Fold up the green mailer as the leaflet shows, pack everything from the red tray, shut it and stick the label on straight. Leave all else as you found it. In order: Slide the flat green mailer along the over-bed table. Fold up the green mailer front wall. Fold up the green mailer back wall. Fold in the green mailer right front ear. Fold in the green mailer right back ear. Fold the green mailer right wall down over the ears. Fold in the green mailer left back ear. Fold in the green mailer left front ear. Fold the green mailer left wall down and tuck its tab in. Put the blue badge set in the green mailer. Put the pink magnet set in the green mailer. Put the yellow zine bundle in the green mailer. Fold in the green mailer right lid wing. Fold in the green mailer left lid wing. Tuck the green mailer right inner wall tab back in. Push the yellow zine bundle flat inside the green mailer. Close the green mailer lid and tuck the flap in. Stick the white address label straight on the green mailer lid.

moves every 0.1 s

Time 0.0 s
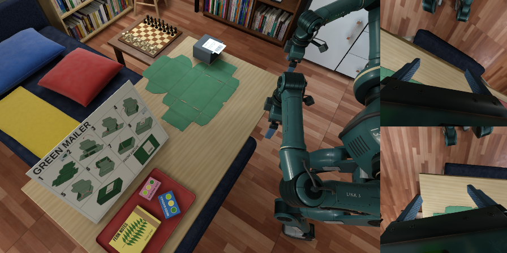C557 R605679438500600500471500404110e674617468 L575681370500600501471501404110e573646298

hold
R500498500 L500498500
R500492500e500492500 L500492500e500492500
R500485500e500484500 L500485500e500484500
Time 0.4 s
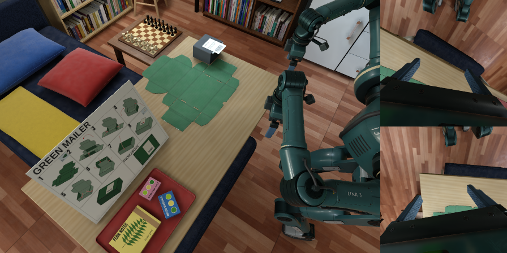C557 R605676438500600500471500404110e674616468 L575679370500600501471501404110e573644298

R500479500e500479500 L500479500e500479500
R500475500e500478499 L500475500e500477501
R500475500e500478499 L500475500e500477501
R500476500e500478500 L500476500e500478500
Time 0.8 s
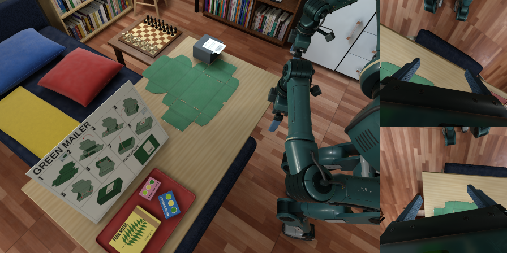C557 R605666438500600500471500404110e674606467 L575668370500600501471501404110e573635298

R500478500e500478500 L500478500e500478500
R500480500e500479500 L500480500e500479500
R500481500e500480500 L500480500e500480500
R500480500e500480500 L500480500e500480500
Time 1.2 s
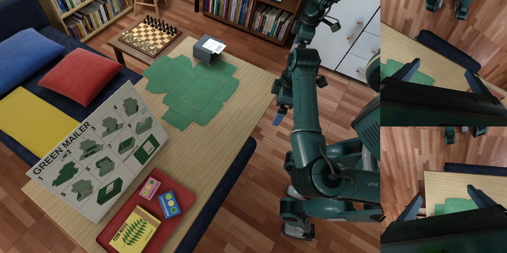C557 R605656438500600500471500404110e674597467 L575659370500600501471501404110e573625298

R500480500e500480500 L500480500e500480500
R500482500e500480500 L500482500e500481500
R500488500e499482501 L500487500e499484499
R500495500
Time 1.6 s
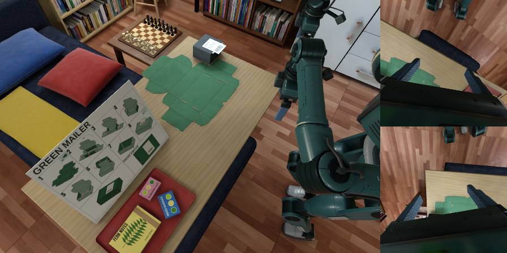C557 R605650437500600500471500404110e674588467 L575652370500600501471501404110e573617298

hold
hold
hold
hold
B500500499
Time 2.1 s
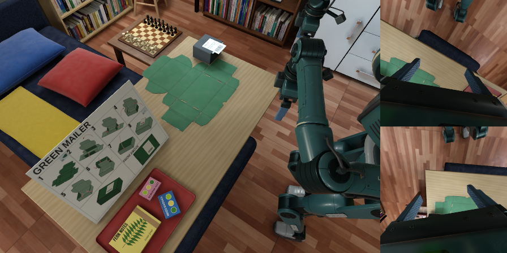C557 R605650438500600500471500404110e674588468 L575652370500600501471501404110e573617298

B502504492
B506512478
B511520463
B515525451
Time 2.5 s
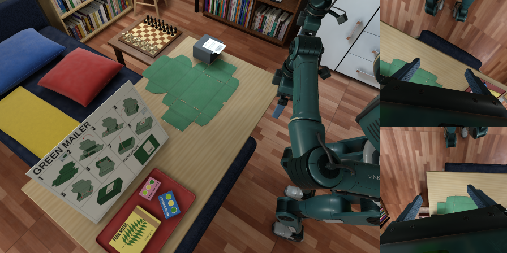C557 R607650438500600500466500406110e677588464 L573652373500600501465501406110e566617301

B517529443
B518530441
B517528444
B514524452
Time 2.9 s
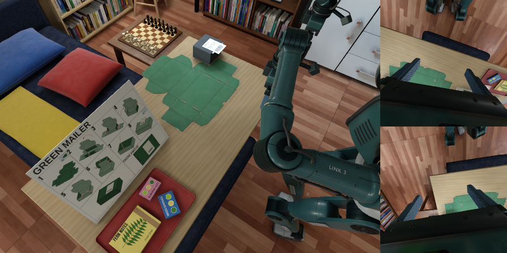C557 R612650439500600500450500413110e686588453 L568652381500600501450501414110e549617311

B510519463
B506512477
hold
hold
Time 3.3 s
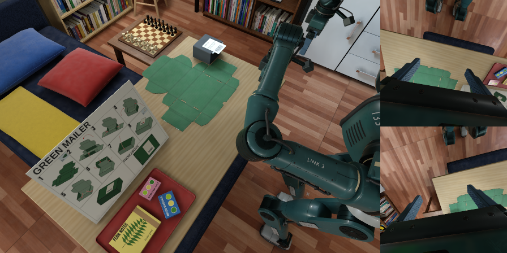C557 R615650440500600500443500418110e690588447 L566652385500600501443501418110e541617317

hold
hold
hold
hold
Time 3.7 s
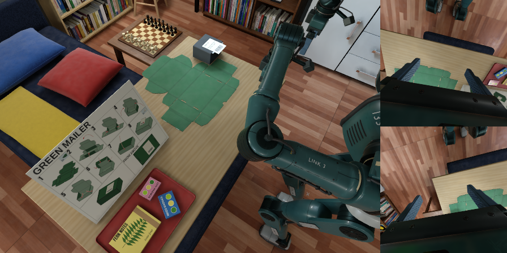C557 R615650440500600500444500417110e690588447 L566652385500600501443501418110e542617316

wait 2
R501499502500501501500
R502498507500502502500
R504498514500504503500
R506497520500507505500e516505500
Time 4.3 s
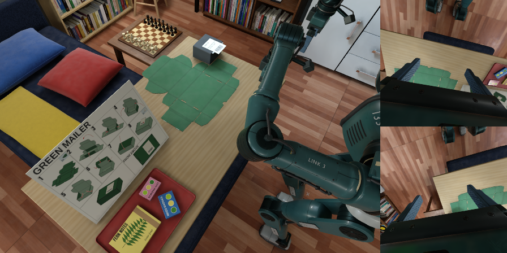C557 R616649443498600500441499419110e692589448 L566652385500600501443501418110e542617316

R508496525501508506500e521507499
R511495530501509507500e525512501
R514497533500511509500e528516501
R516500536499512510500e531521501
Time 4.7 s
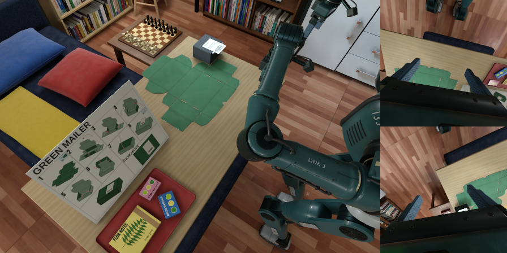C557 R620648454488599502432493427110e703594448 L566652385500600501443501418110e542617316

R517504538498513511500e530527502
R517508538497513511500e529532503
R517513536497512511500e526536503
R514520532496511511500e522542504
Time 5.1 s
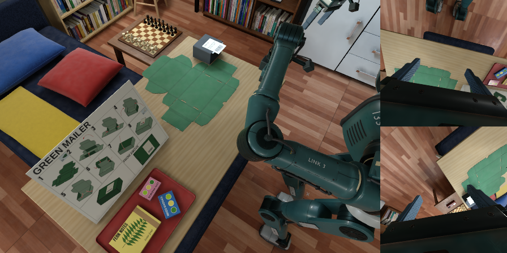C557 R627650470472596502422478442110e716608449 L566652385500600501443501418110e542617316

R508526528495510511500e516547505
R500531523494508511500e508549506
R490535517494505511500e500549508
R480536510494502510500e491550509
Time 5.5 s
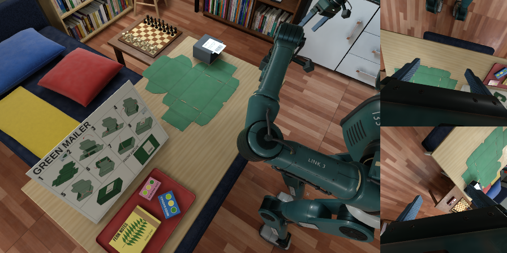C557 R628664482454589498421458456110e720630452 L566652385500600501443501418110e542617316

R469536503494500508500e481550510
R459535495495498507500e473546510
R450531489497496506500e465540510
R445528484499494504500e459534509
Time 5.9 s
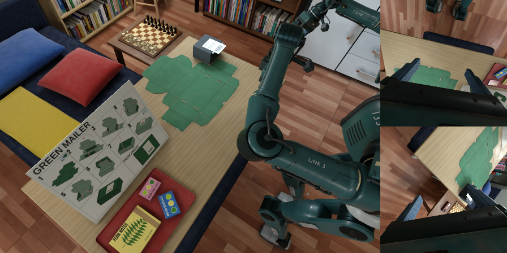C557 R611679480445583489427446457110e708650456 L566652385500600501443501418110e542617316

R441523480502493503500e453527508
R440518477504492501500e450521506
R441513476506492500500e448513505
R445508477508493499500e449506503
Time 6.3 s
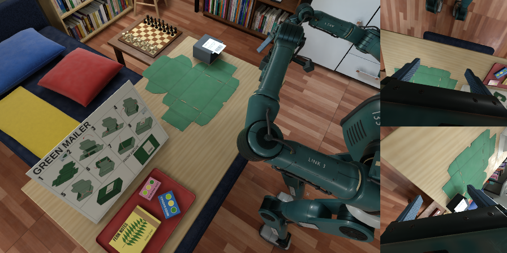C557 R588687472445582486434446448110e686660459 L566652385500600501443501418110e542617316

R449504478510493498500e451501500
R453500479512494498500e453497498
R459497481512495498500e458493497
R464494483512495498500e463491496
